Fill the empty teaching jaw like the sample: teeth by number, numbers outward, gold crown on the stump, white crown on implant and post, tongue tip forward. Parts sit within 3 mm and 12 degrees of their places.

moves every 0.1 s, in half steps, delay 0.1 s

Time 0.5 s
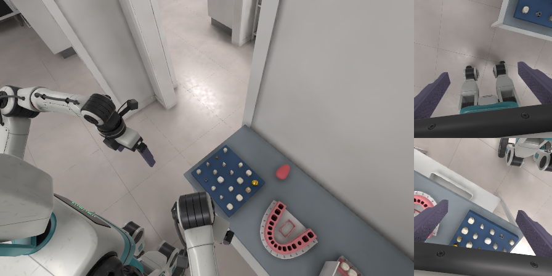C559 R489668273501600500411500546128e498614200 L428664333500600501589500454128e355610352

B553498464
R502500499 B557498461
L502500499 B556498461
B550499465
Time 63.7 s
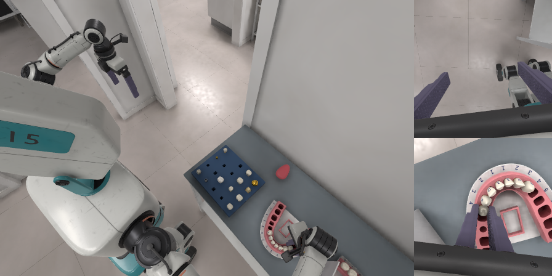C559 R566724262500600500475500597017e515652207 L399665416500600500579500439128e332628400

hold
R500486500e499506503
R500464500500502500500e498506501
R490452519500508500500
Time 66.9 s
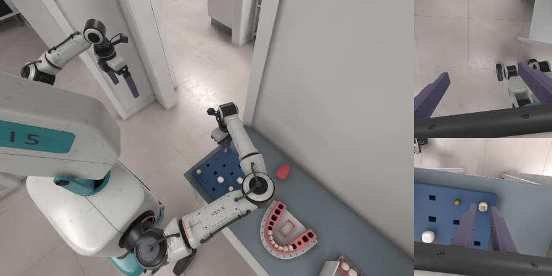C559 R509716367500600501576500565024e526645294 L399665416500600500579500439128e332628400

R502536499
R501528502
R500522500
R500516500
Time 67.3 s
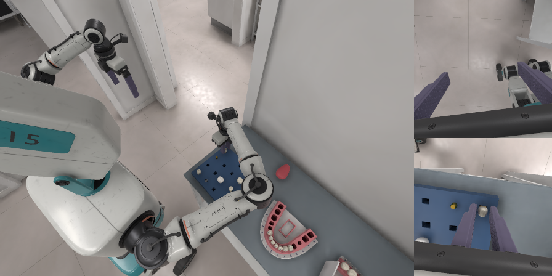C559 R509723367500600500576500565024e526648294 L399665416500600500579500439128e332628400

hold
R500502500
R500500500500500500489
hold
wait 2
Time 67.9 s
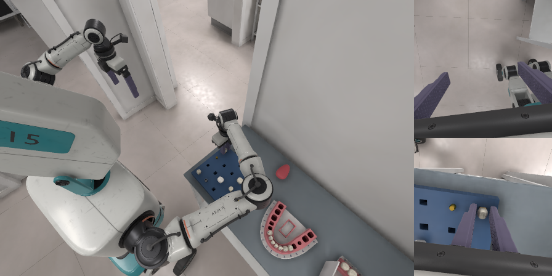C559 R509725367500600500576500565024e526649294 L399665416500600500579500439128e332628400

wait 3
R500500500500500500495
hold
hold
R500478500
R501452497
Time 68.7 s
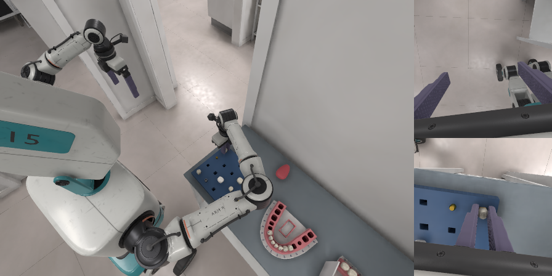C559 R509725367500600500576500565017e526649294 L399665416500600500579500439128e332628400

R505432488500510500500
R513426474500520500500
R527442447498524501500
R539470420497526499500
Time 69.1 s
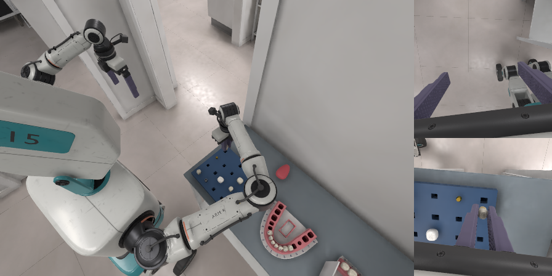C559 R510712364500600501581499559017e527643290 L399665416500600500579500439128e332628400

R544488408498528501500e527490411
R545496407498530501500
R545500407498530501500
R544502405497528499500
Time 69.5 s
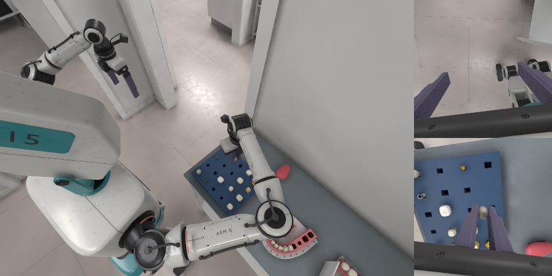C559 R519707345500600501591500540017e533641271 L399665416500600500579500439128e332628400

R544500405497528499500
R544500408498528501500
R544500408498528501500
R545500407497528499500
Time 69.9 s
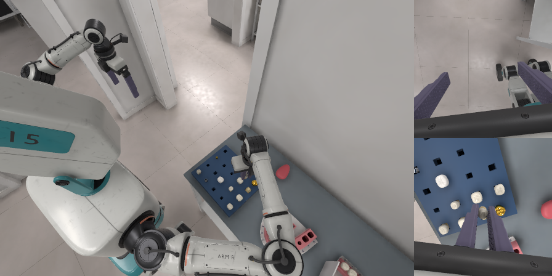C559 R529708325500600501598500520017e534644249 L399665416500600500579500439128e332628400

R545498407499528498500
R545498407499528498500
R545500407498528501500
R544502408498528501500
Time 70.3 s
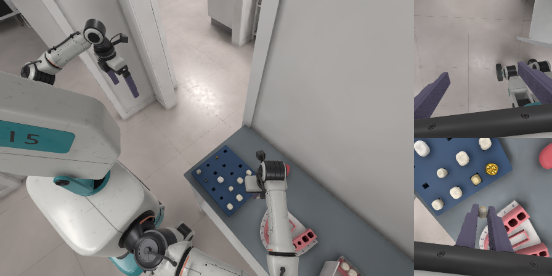C559 R539707304500600501600500498017e529647229 L399665416500600500579500439128e332628400

R540504414497530499500
R535508424499530498500
R526514446500528500500
R518516464498526501500
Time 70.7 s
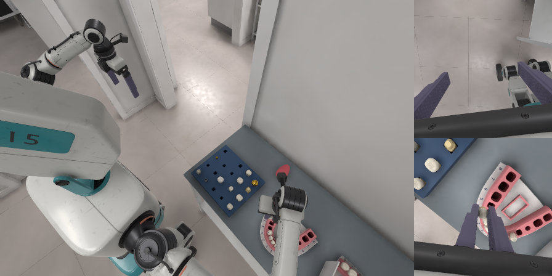C559 R548708285500600500597500475017e521651215 L399665416500600500579500439128e332628400

R509512483497516499500
R502504496
hold
hold
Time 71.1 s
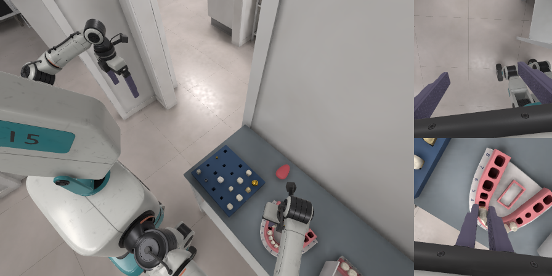C559 R550711280500600500593500464017e519651212 L399665416500600500579500439128e332628400

R497516499
R496532498
R498540497
R499538498
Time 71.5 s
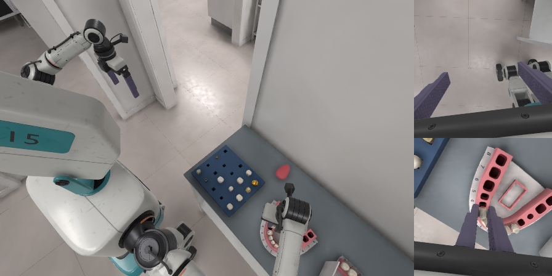C559 R549714280500600499593500464017e519651212 L399665416500600500579500439128e332628400

R500534500
R500528500
R500522500
R500516500
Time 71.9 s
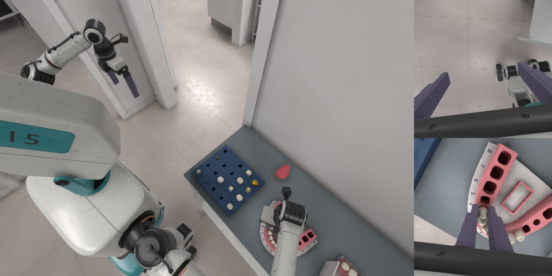C559 R549722280500600500593500464017e519652211 L399665416500600500579500439128e332628400

hold
hold
hold
R500500500501500502510
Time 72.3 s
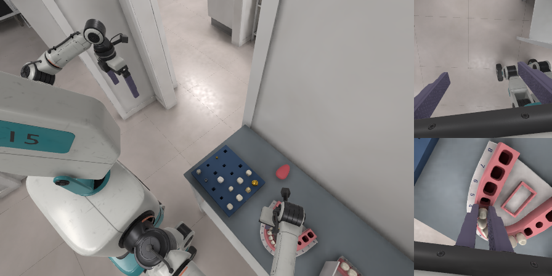C559 R549724280500600500593500464017e519652211 L399665416500600500579500439128e332628400

R500500500501500502507
hold
hold
R500488500
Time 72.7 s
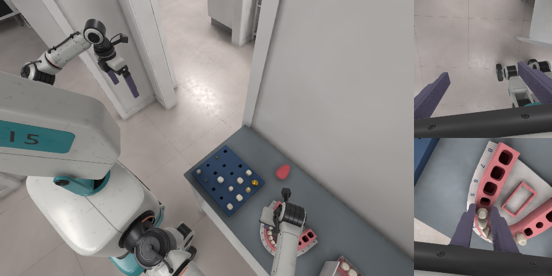C559 R549724280499600500593501464027e519652211 L399665416500600500579500439128e332628400

R500468500
R493456508500492500500
R481458523500478500500
R465470536500468500500
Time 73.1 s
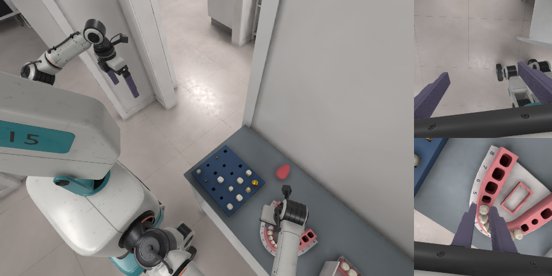C559 R548717281499600500595501468024e519652211 L399665416500600500579500439128e332628400

R455484547500464500500
R452492553500464500500
R450498554500466500500
R449500555501466502500e522486538 Le500500500
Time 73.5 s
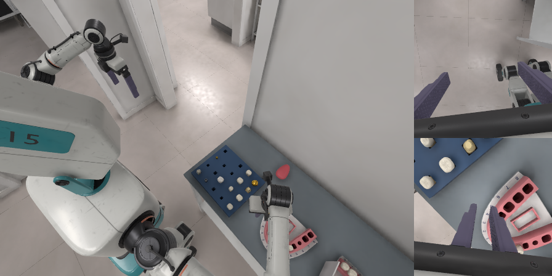C559 R539713291500600500600500495024e523651217 L399665416500600500579500439128e332628400

R449500555501466502500
R450498554502466499503
R449502552500466500500
R450500554501466502500
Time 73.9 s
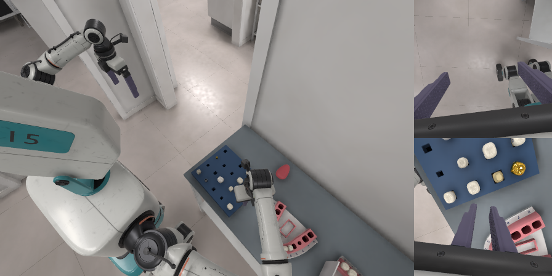C559 R527713303500600500598500521024e528648227 L399665416500600500579500439128e332628400

R452502553501464502500
R457504546503464501500
R463506540503466501500
R471508530501466502500
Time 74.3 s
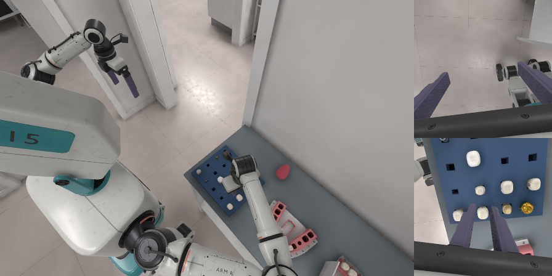C559 R517714314500600501588500547027e532646239 L399665416500600500579500439128e332628400

R481510523500466500500
R489508513500474500500
R496504505501488502500
hold
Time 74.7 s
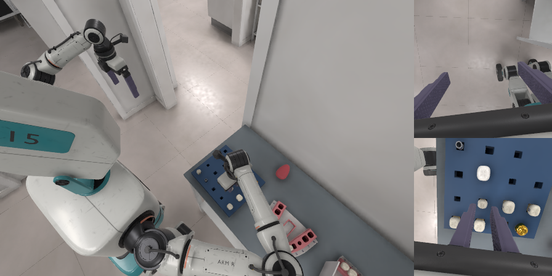C559 R514716319500600500576500565027e534646246 L399665416500600500579500439128e332628400

hold
hold
R497516499499500498500
R496532498e500500504
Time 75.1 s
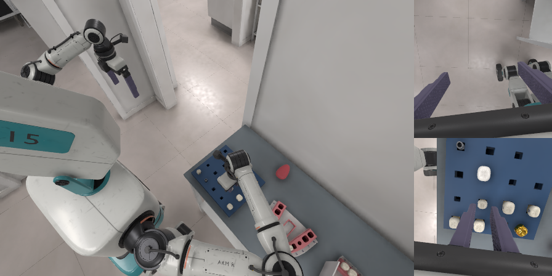C559 R514716319499600501576500565027e534646245 L399665416500600500579500439128e332628400

R497536499e501502502
R500528500
R500522500
R500516500
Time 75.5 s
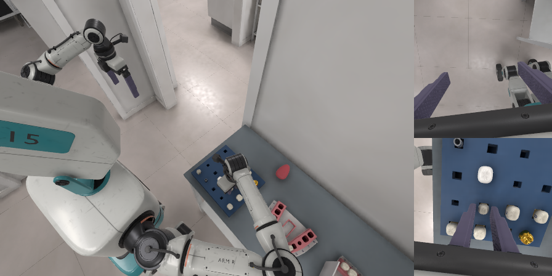C559 R513723318500600500576500565027e534647246 L399665416500600500579500439128e332628400

hold
hold
R500500500499500498488
hold
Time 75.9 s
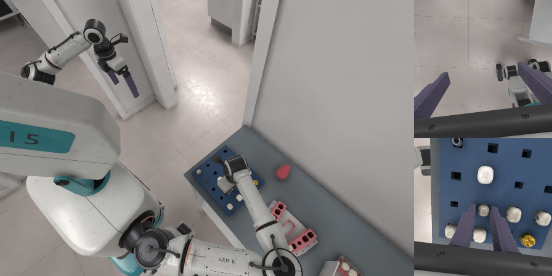C559 R513725318500600500576500565027e534648247 L399665416500600500579500439128e332628400

R500500500500500500500
hold
hold
hold
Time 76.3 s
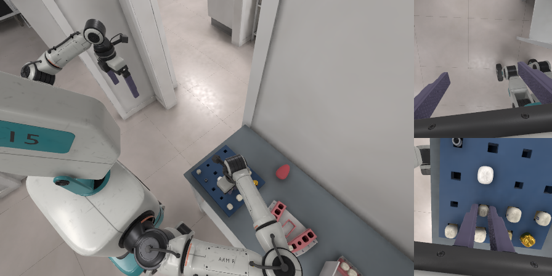C559 R513725318500600500576500565019e534648247 L399665416500600500579500439128e332628400

R500500500500500500495
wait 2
R500476500
R502450499500498500500
R509432492500488500500
R520428479500476500500
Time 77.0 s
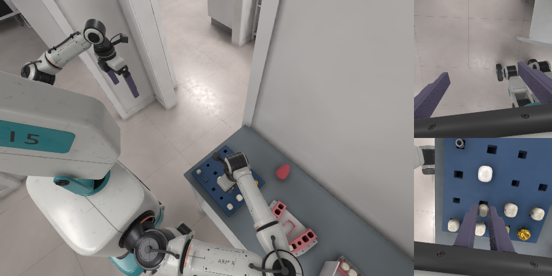C559 R514717318500600500575500566019e534646246 L399665416500600500579500439128e332628400

R540446461500468500500
R559470443498464501500
R569488435498462501500
R570496434500462500500
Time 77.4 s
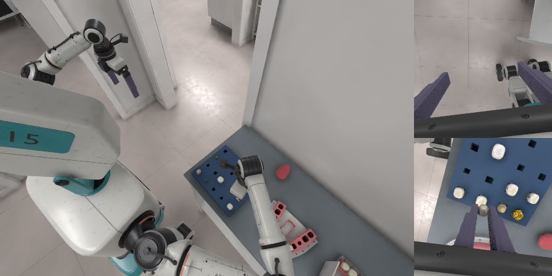C559 R524707308500600501556500583019e531645235 L399665416500600500579500439128e332628400

R569500432499464498500
R571502431499464498500
R571502431499462498500
R569500432499462498500
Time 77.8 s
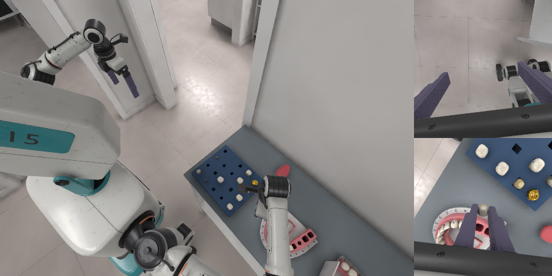C559 R539707293499600501531499595019e525649221 L399665416500600500579500439128e332628400

R569500432499462498500
R569500432499462498500
R570500434499464498500
R570502434499464498500
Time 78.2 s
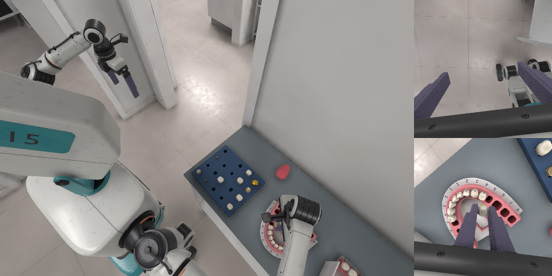C559 R554707278499600501502499600019e520651213 L399665416500600500579500439128e332628400

R563506438499462498500
R553508448499462498500
R539512464499462498500
R525516476499466498500
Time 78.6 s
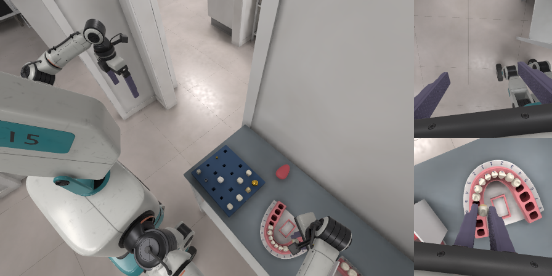C559 R567709265499600501474499597019e518651210 L399665416500600500579500439128e332628400

R514512488499478498500
hold
hold
hold
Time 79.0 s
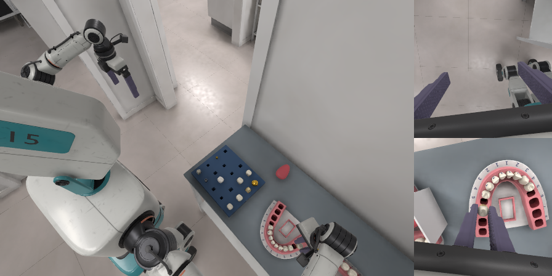C559 R570711263500600500461500592019e518651210 L399665416500600500579500439128e332628400

R499516503
R499532505
R500538504
R501538502
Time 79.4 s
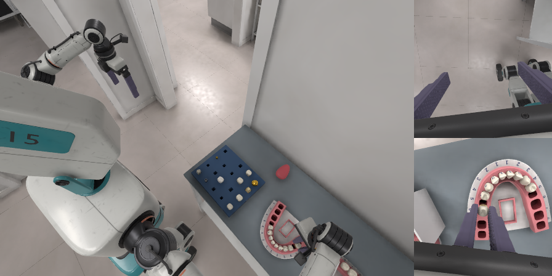C559 R570715264500600500462500592019e518652210 L399665416500600500579500439128e332628400

R500536500
R500530500
R500522500
R498514501
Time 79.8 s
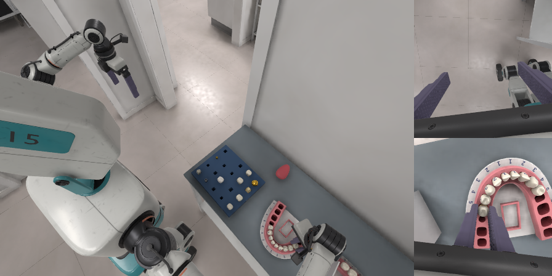C559 R570723264500600500462500592019e518652210 L399665416500600500579500439128e332628400

R498508501
hold
hold
R501500502500500500510
R501500502500500500506
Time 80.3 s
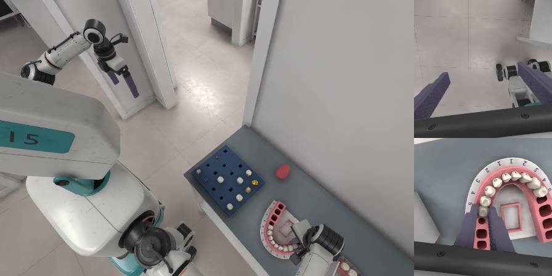C559 R570724264500600500462500592019e518652210 L399665416500600500579500439128e332628400

hold
hold
hold
hold
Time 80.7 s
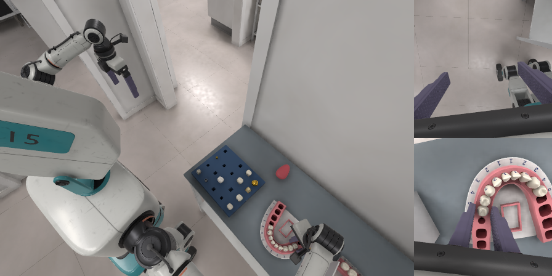C559 R570724264500600500462500592029e518652210 L399665416500600500579500439128e332628400

R499488498500502500500
R499464498
R483452514500508500500
R455460538500520500500
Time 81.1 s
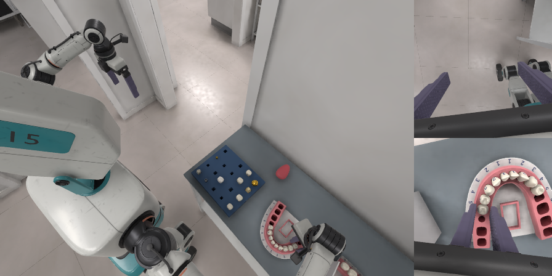C559 R570720264500600500462500593025e517652210 L399665416500600500579500439128e332628400

R433474555500528500500
R421488564501530502500
R417498569501530502500
R417500569501530502500
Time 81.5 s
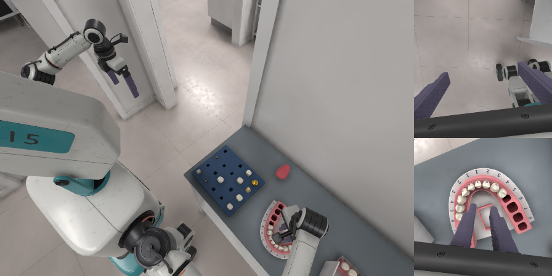C559 R557714275501600500480500598025e518651210 L399665416500600500579500439128e332628400

R416500570499530503500
R416500570499528503500
R416500570501528502500
R415502568501530502500e530492552 Le500500500
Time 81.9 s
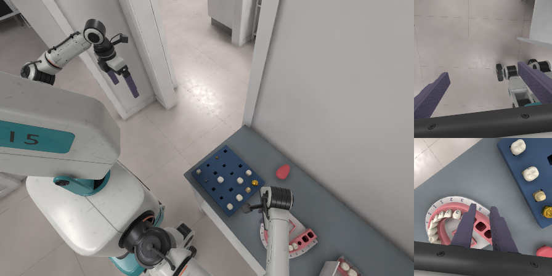C559 R538714290500600499502501600025e523651217 L399665416500600500579500439128e332628400

R415502568501530502500
R417498569501530502500
R416500570501530502500
R416500570501530502500
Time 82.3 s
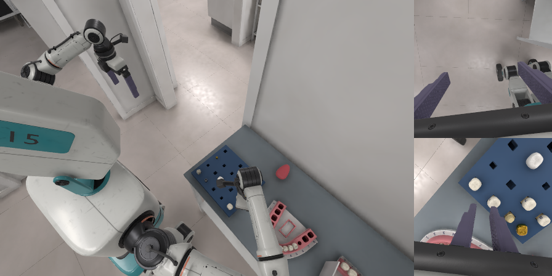C559 R519714305500600499525500597025e530649231 L399665416500600500579500439128e332628400

R416500570501530502500e520486599
R417500569501530502500
R417500569501530502500
R416500570503530501500
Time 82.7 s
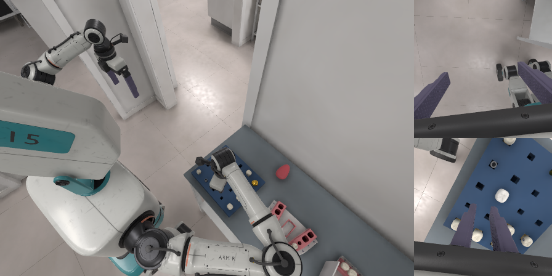C559 R501714320500600499546501589025e535647254 L399665416500600500579500439128e332628400

R418502566503530501500
R426504559501530502500
R441506550501530502500
R457510537500530500500
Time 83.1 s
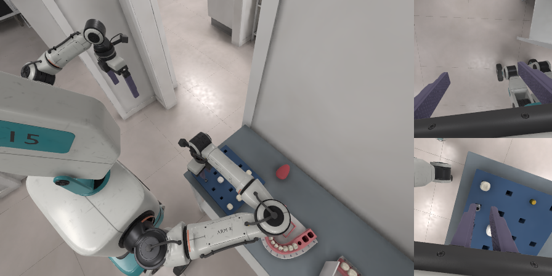C559 R483714335500600500565500576025e532646278 L399665416500600500579500439128e332628400

R473510521500522500500
R489506509
R498502501503502501500
R502500499
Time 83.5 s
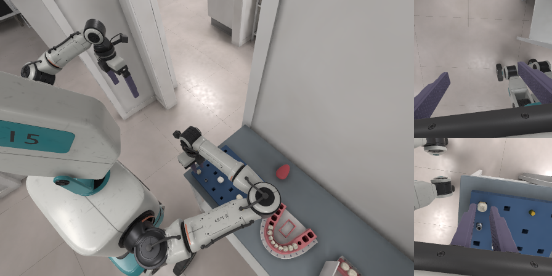C559 R477716340500600499576500565025e529647287 L399665416500600500579500439128e332628400

hold
R500508500
R499522498e500504500
R500530496
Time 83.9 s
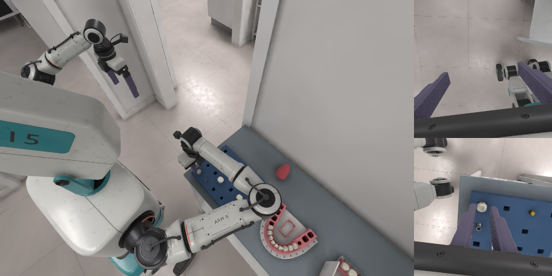C559 R477717340500600500576500565025e529647287 L399665416500600500579500439128e332628400

R499528498
R500524500
R500518500
R500512500
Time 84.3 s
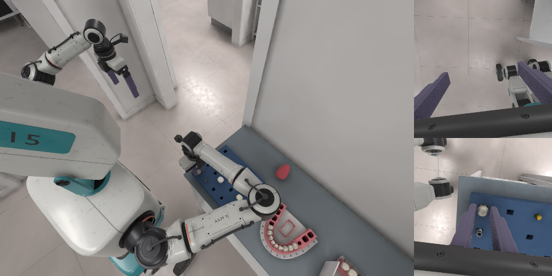C559 R477723340500600500576500565025e530650287 L399665416500600500579500439128e332628400

hold
hold
R500498500501500502489
hold
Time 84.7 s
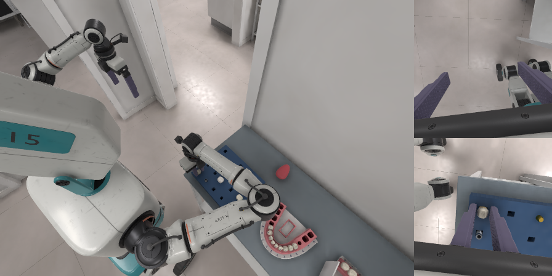C559 R477724340500600500576500565025e530650287 L399665416500600500579500439128e332628400

R500500500
hold
hold
hold
R500480500
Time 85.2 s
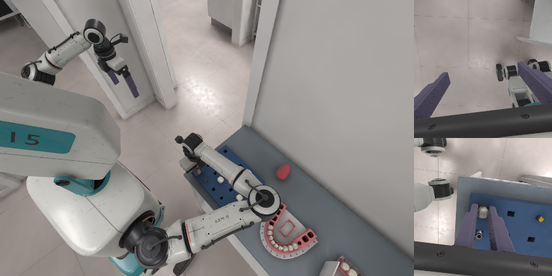C559 R477724340499600501576500565019e530650286 L399665416500600500579500439128e332628400

R502454499
R510434494497510499500
R523428484497522499500
R547446466500528500500
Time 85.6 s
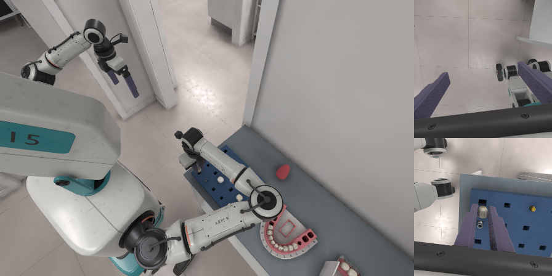C559 R478713339500600500580500560019e530646285 L399665416500600500579500439128e332628400

R569470448500532500500
R579488440498532501500e518496399
R582498441497532499500
R582500441499532498500
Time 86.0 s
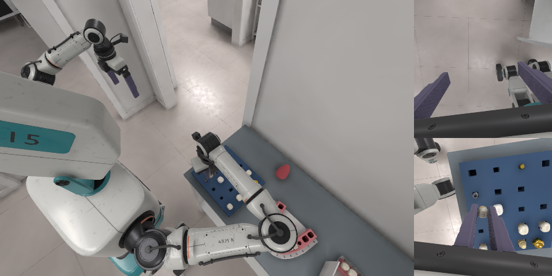C559 R493707328499600501592501540019e534643267 L399665416500600500579500439128e332628400

R583500440499532498500
R583500440499532498500
R582500441497532499500
R582500441497532499500
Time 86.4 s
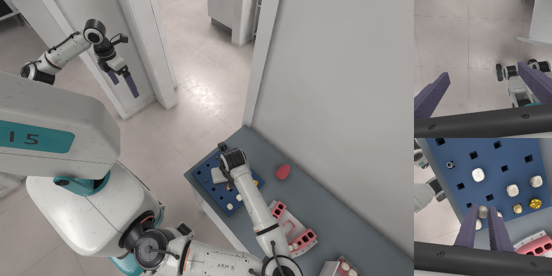C559 R512707314499600501599501516019e533646244 L399665416500600500579500439128e332628400

R582500441499532498500
R581500439499532498500
R582500441499532498500
R582500441499532498500
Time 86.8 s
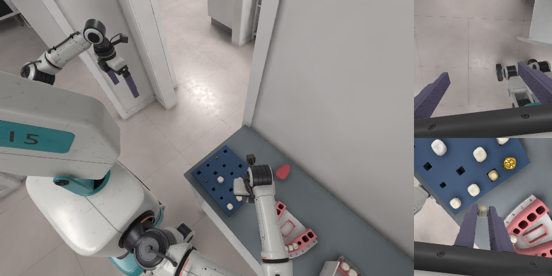C559 R529707301499600500600501491019e528648228 L399665416500600500579500439128e332628400

R580502442497532499500
R575504445499532498500
R565508453499532498500
R547512466499532498500
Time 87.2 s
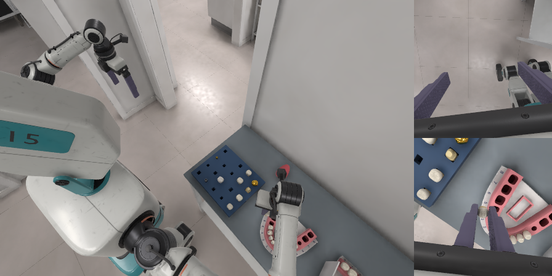C559 R546708289499600500594501467019e524650219 L399665416500600500579500439128e332628400

R531514477499530498500
R515510489499518498500
R503504498499506498500
hold
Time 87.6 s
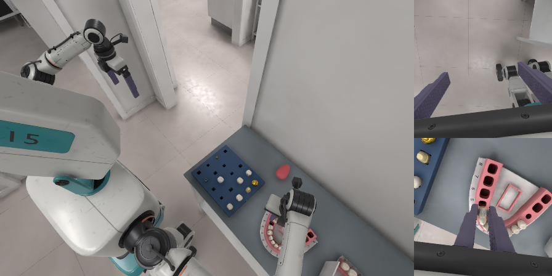C559 R552710284500600500587500451019e522650216 L399665416500600500579500439128e332628400

hold
R496516498
R495534496501500502500
R498540497
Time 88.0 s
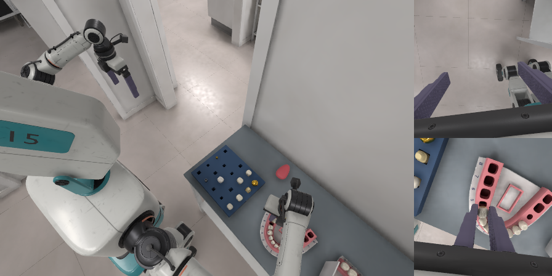C559 R552713284500600499587500451019e522651216 L399665416500600500579500439128e332628400

R501538497
R500534500502500499500
R500530500
R500522500
